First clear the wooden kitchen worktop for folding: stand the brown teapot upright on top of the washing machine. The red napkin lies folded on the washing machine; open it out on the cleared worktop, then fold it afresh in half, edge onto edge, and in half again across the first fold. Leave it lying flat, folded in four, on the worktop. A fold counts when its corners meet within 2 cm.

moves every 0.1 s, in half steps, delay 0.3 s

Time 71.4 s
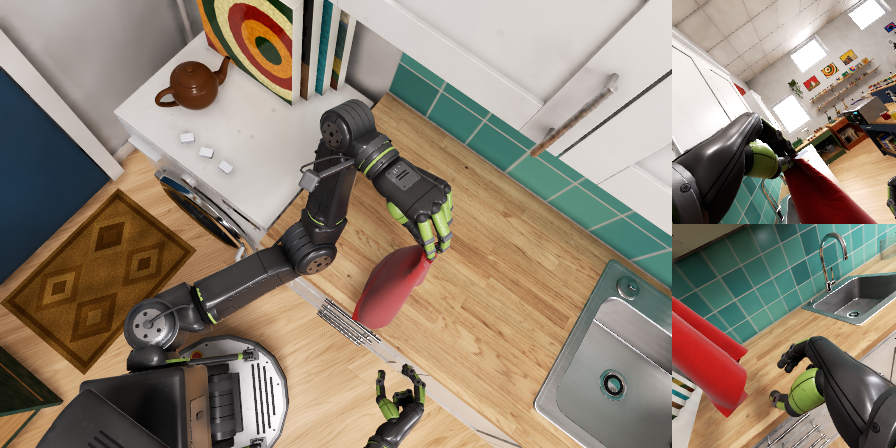C571 R553734245488547588599500514036t515522624i523572625m506573625r490540566l479539559e524724124 L549652291550562439461579548000t513462625i524450625m506450626r490457556l478458551e505708305

L498496496498512500500e492494508
hold
L496498498
hold
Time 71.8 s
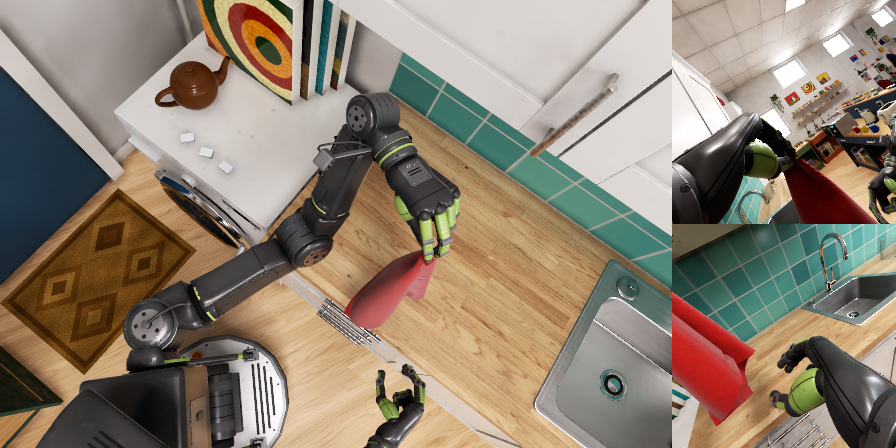C571 R553734245487547588599500514036t515522624i523572625m506573625r490540566l479539559e524724124 L549652290537561430471579554000t513462625i524450625m506450626r490457556l478458551e503704308

hold
hold
hold
L498498496
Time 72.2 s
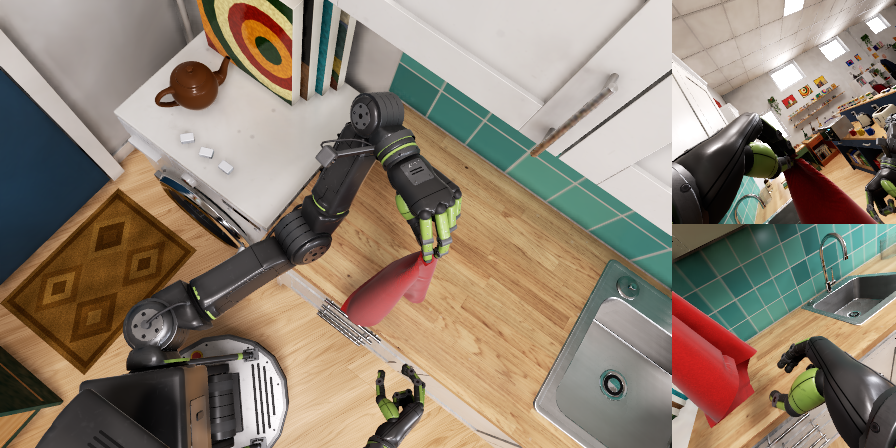C571 R553734245487547588599500514036t515522624i523572625m506573625r490540566l479539559e524724124 L548652290535561429473579555000t513462625i524450625m506450626r490457556l478458551e502704309

L498498494
hold
hold
hold
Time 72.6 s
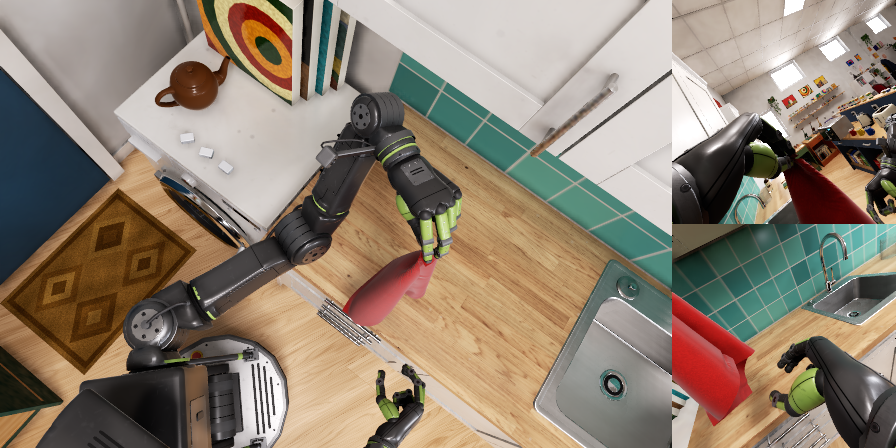C571 R553734245487547588599500514036t515522624i523572625m506573625r490540566l479539559e524724124 L549652290535561429472579555000t513462625i524450625m506450626r490457556l478458551e502704309

hold
hold
hold
hold
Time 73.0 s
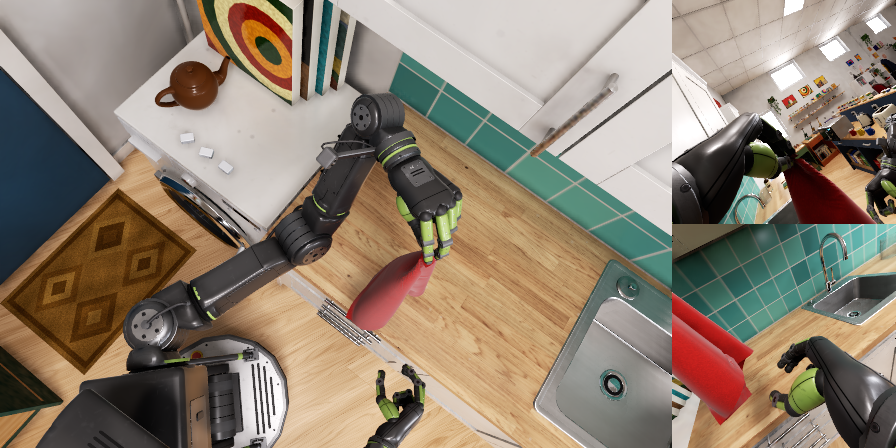C571 R553734245487547588599500514036t515522624i523572625m506573625r490540566l479539559e524724124 L549652290535561429472579555000t513462625i524450625m506450626r490457556l478458551e502704309

hold
hold
hold
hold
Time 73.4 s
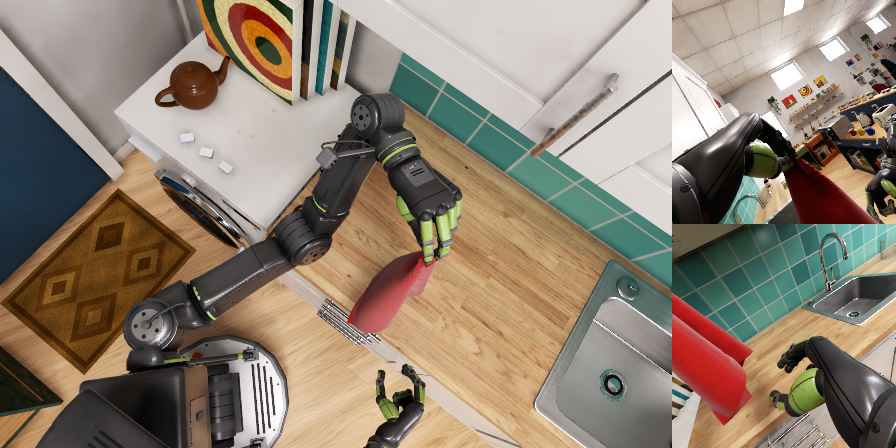C571 R553734245487547588599500514036t515522624i523572625m506573625r490540566l479539559e524724124 L549652290535561429472579555000t513462625i524450625m506450626r490457556l478458551e502704309

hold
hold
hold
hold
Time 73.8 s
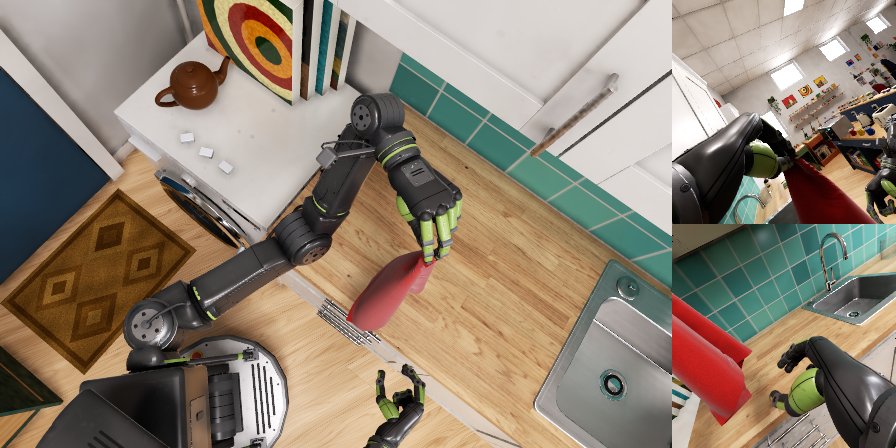C571 R553734245487547588599500514036t515522624i523572625m506573625r490540566l479539559e524724124 L549652290535561429472579555000t513462625i524450625m506450626r490457556l478458551e502704309

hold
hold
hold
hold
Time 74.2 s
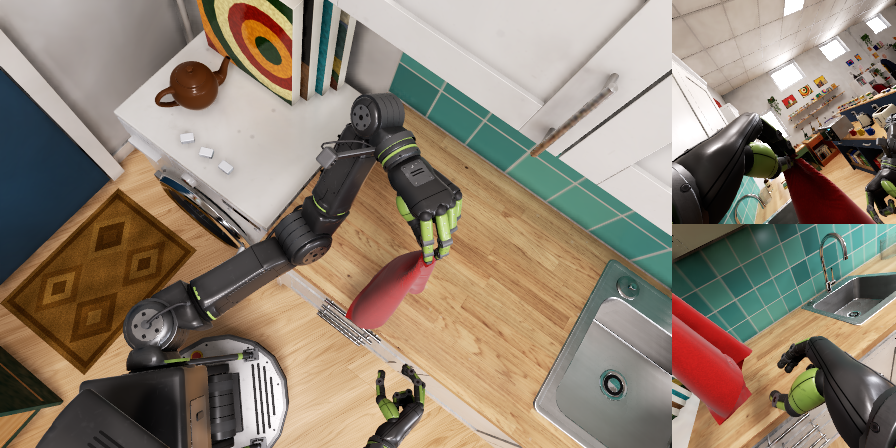C571 R553734245487547588599500514036t515522624i523572625m506573625r490540566l479539559e524724124 L549652290535561429472579555000t513462625i524450625m506450626r490457556l478458551e502704309

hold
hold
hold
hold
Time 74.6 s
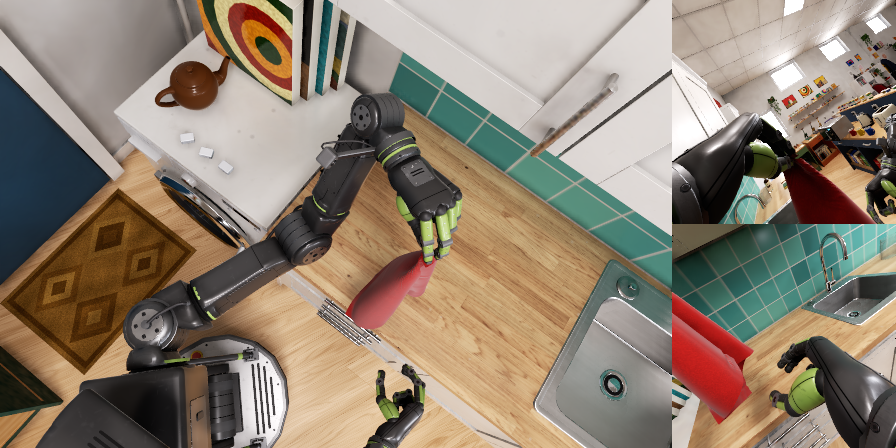C571 R553734245487547588599500514036t515522624i523572625m506573625r490540566l479539559e524724124 L549652290535561429472579555000t513462625i524450625m506450626r490457556l478458551e502704309

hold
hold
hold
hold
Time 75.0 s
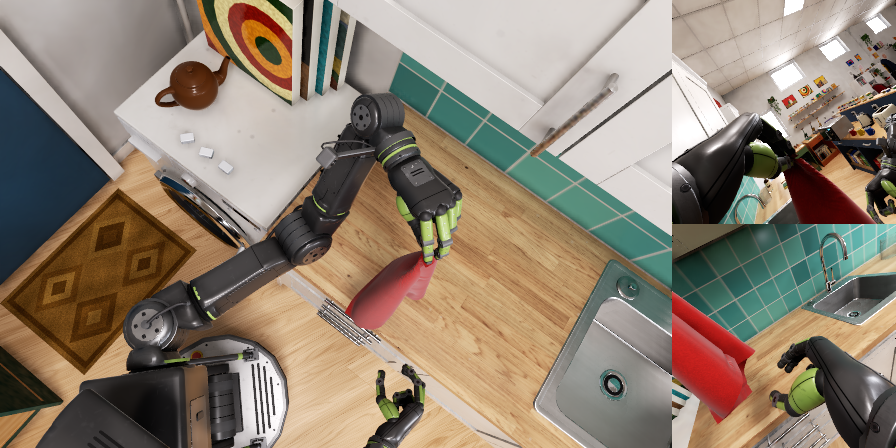C571 R553734245487547588599500514036t515522624i523572625m506573625r490540566l479539559e524724124 L549652290535561429472579555000t513462625i524450625m506450626r490457556l478458551e502704309

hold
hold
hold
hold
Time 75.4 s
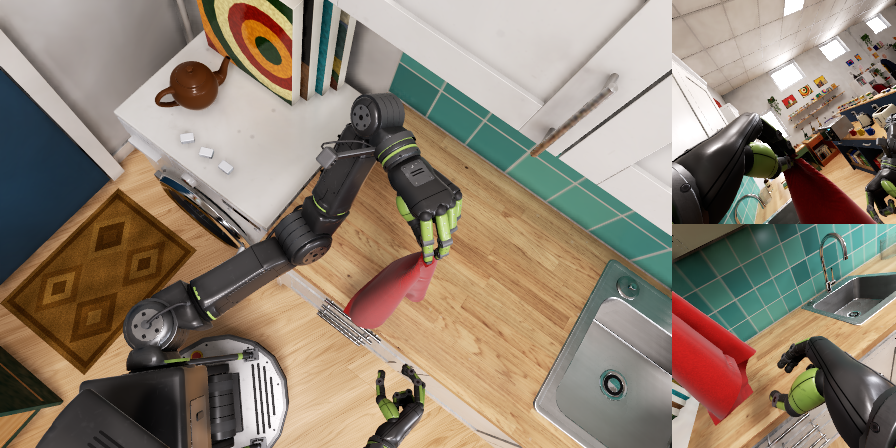C571 R553734245487547588599500514036t515522624i523572625m506573625r490540566l479539559e524724124 L549652290535561429472579555000t513462625i524450625m506450626r490457556l478458551e502704309

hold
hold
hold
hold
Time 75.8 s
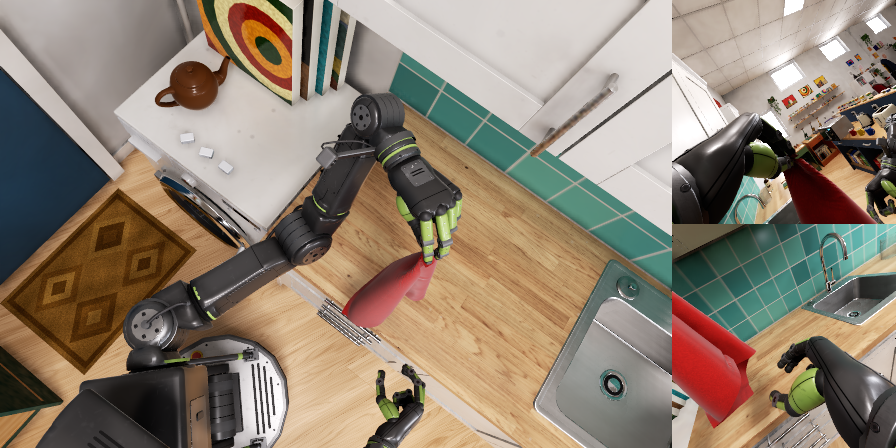C571 R553734245487547588599500514036t515522624i523572625m506573625r490540566l479539559e524724124 L549652290535561429472579555000t513462625i524450625m506450626r490457556l478458551e502704309

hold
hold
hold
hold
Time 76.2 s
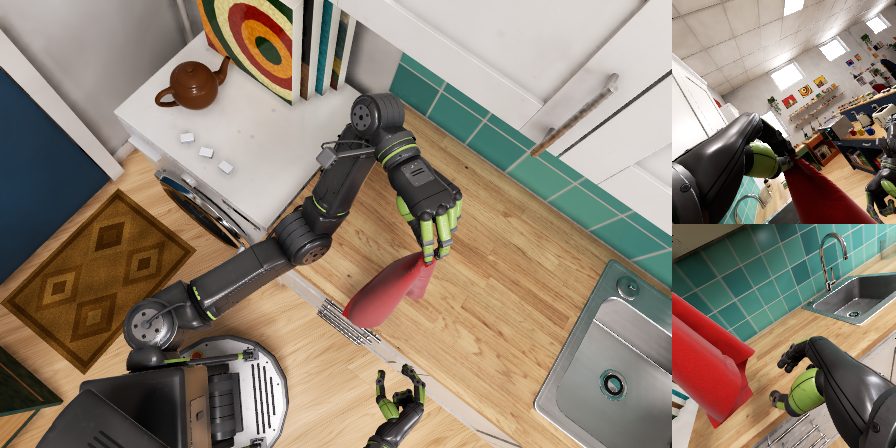C571 R553734245487547588599500514036t515522624i523572625m506573625r490540566l479539559e524724124 L549652290535561429472579555000t513462625i524450625m506450626r490457556l478458551e502704309

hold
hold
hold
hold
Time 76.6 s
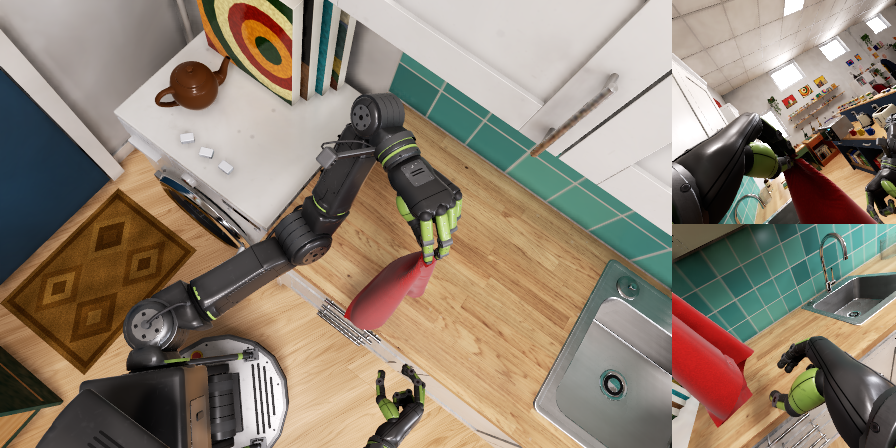C571 R553734245487547588599500514036t515522624i523572625m506573625r490540566l479539559e524724124 L549652290535561429472579555000t513462625i524450625m506450626r490457556l478458551e502704309

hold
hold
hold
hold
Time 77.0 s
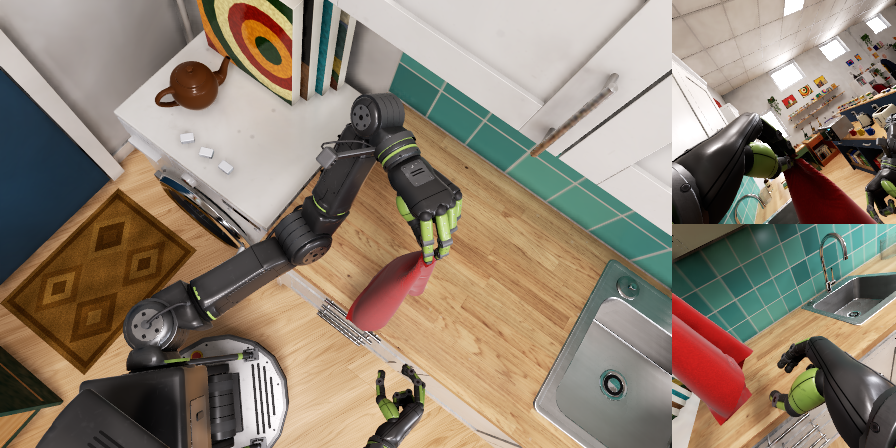C571 R553734245487547588599500514036t515522624i523572625m506573625r490540566l479539559e524724124 L549652290535561429472579555000t513462625i524450625m506450626r490457556l478458551e502704309

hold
R498504500 L498496496502496500500
R498510504502500502500 L498496496500492500500e496506510
R496518506506500502500 L500494496500488498500e492514514
R496526510508500500500 L500494496500482498500
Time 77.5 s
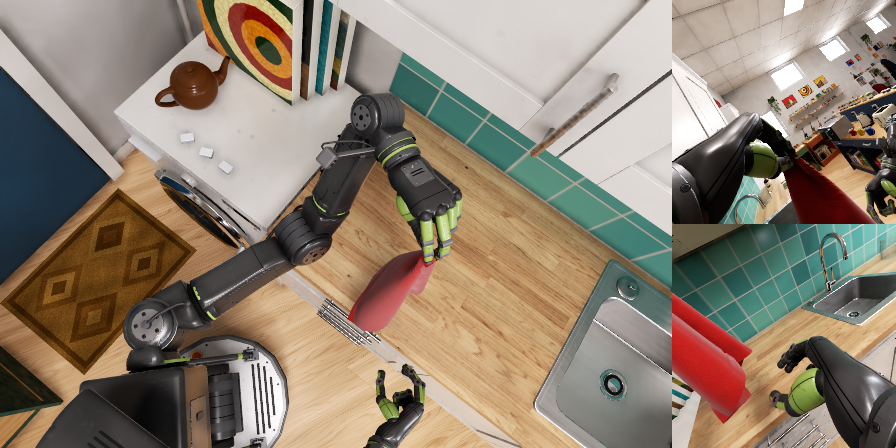C571 R553734245487547588599500514036t515522624i523572625m506573625r490540566l479539559e524724124 L549652290535561429472579555000t513462625i524450625m506450626r490457556l478458551e502704309

R496536514510500500500 L500492494498476498500
R496544518512500502500 L502490490498470500500
R496548518514500502500 L504490490498468500500
R496548520514500502500 L504490490500468498500
